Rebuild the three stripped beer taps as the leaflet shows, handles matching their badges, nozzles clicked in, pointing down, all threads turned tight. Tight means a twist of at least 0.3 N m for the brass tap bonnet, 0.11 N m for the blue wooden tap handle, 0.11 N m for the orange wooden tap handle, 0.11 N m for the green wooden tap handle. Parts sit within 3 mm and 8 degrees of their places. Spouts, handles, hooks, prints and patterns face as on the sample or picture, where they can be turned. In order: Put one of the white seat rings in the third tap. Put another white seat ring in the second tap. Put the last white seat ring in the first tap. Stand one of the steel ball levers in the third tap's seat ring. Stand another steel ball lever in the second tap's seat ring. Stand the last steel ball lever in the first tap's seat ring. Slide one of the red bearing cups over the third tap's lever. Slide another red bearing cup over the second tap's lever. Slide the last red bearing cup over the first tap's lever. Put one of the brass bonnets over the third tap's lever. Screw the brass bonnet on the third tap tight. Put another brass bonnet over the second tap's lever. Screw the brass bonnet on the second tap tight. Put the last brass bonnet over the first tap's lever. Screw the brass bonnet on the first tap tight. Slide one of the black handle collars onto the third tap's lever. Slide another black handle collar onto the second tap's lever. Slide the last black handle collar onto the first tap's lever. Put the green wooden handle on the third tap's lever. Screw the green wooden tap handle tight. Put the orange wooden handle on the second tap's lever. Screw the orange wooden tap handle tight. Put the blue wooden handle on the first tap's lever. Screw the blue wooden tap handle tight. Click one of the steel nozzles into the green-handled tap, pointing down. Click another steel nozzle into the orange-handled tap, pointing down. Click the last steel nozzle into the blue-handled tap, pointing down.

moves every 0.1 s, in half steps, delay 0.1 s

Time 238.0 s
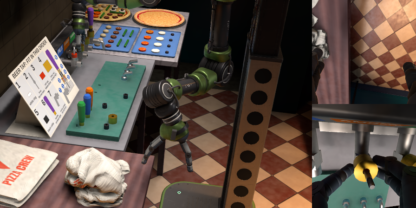C530 R421715756503598517518482597028t500477645i512522646m488522647e506644741 L521721545488598485599510487126t500575645i512426647m488426647e564674623

hold
hold
hold
hold
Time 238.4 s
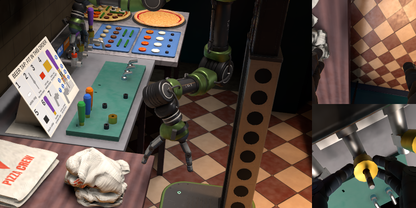C530 R421715756508599515546483587028t500477645i512522646m488522646e508646741 L521721545488598485599510487126t500575645i512426647m488426647e564674623

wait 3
R504498501
R504498501500502500500
hold
hold
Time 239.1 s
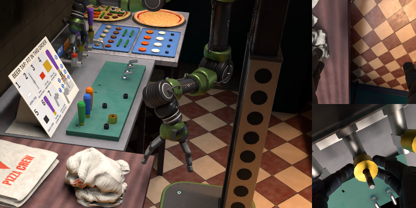C530 R421715756508599515547483587028t500477645i512522646m488522646e508646741 L521721545488598485599510487126t500575645i512426647m488426647e564674623

hold
R504498499t500507498i500495498m500494498
R504498499500498500500t500501500i500499500m500499500
Rt500498500i500501500m500502500
R504500499500490500500t500497500i500503500m500503500
R506500498502456499500t500496500i500504500m500504500
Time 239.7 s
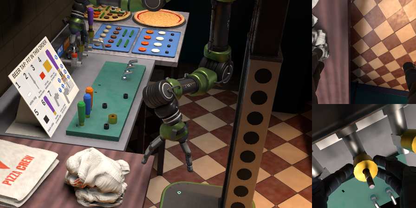C530 R421715756508599515545483588033t500474645i512524647m488524647e508646741 L521721545488598485599510487126t500575645i512426647m488426647e564674623

R506498500502416499500
R506496500501386502500i500503500m500503500
R504496501498376501500
R506498500498374501500
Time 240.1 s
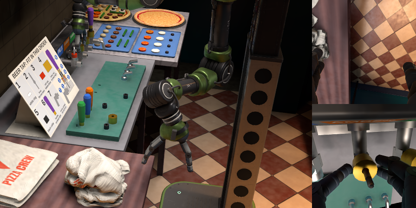C530 R422715757498598518491482598039t500472645i512527646m488528647e504641742 L521721545488598485599510487126t500575645i512426647m488426647e564674623

R506498500500372500500t500499500
R506498500500372500500
R504496501499372498500
R504496501499374498500
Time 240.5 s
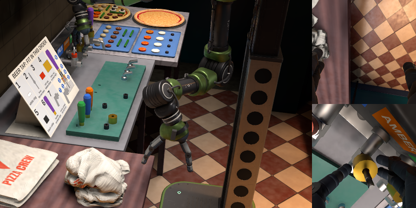C530 R422715757486598512426482564040t500471645i512528646m488528647e498634742 L521721545488598485599510487126t500575645i512426647m488426647e564674623

R506496500499374498500
R507498502500372500500
R505496503500372500500
R505498503500372500500
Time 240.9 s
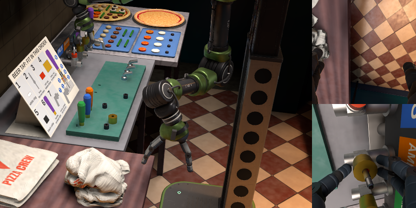C530 R422715757482598499402482495040t500471645i512528646m488528647e496632740 L521721545488598485599510487126t500575645i512426647m488426647e564674623

R503498501502374499500
R503498501502374499500
R501498502502372499500
R501498502500372500500
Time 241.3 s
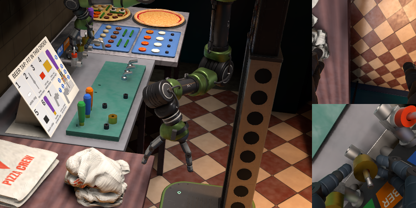C530 R422715757488598487432482429040t500471645i512528646m488528647e500639736 L521721545488598485599510487126t500575645i512426647m488426647e564674623

R501498502500372500500
R501498502500374500500
R501498502500374500500
R500498500501374502500
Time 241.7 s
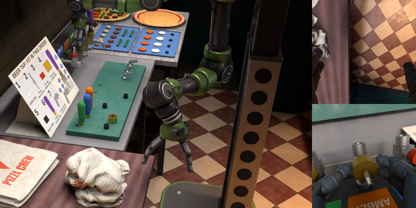C530 R421715757500598482500482402040t500471645i512528646m488528647e506646735 L521721545488598485599510487126t500575645i512426647m488426647e564674623

R498498501501372502500
R499500498501372502500
R500498500501380502500
R500498500501416502500
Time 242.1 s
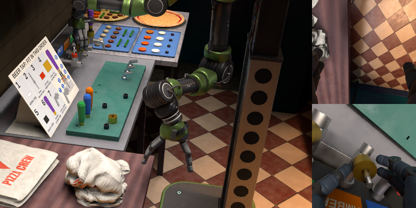C530 R421715757512598487567482428040t500471645i512528646m488528647e511650735 L521721545488598485599510487126t500575645i512426647m488426647e564674623

R501498502501456502500
hold
hold
hold
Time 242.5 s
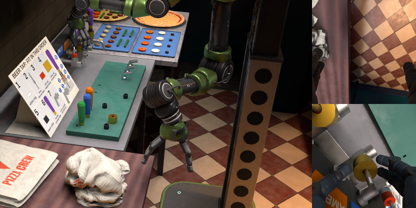C530 R421715757514599490580483443040t500471645i512528646m488528647e512651735 L521721545488598485599510487126t500575645i512426647m488426647e564674623

R502498499500502500500t500504500i500496500m500496500
Rt500505500i500495500m500495500
R504498499500502500500m500495500
R504498501500504500500t500505500i500495500m500495500
Rt500499500i500499500m500495500
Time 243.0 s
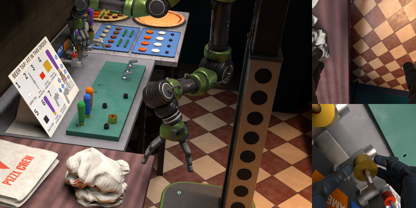C530 R421715757514598490579483441033t500474646i512524647m488524647e512651735 L521721545488598485599510487126t500575645i512426647m488426647e564674623

R503498501500510500500t500501500m500499500
R504500501500546500500t500513496i500491497m500491497
R505500503500586500500t500525490i500482494m500483493
R505500503500618500500t500533484i500476491m500475490
